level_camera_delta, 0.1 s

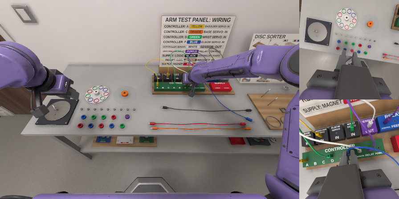R 224 518 541, 1 83 56, 100 0 -1, 11. L -291 350 296, 0 93 37, 100 0 0, 21. Head 0 52. Camera 595, 0 78 62, 100 0 0

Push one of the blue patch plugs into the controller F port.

R500509500500500500489 L500500500
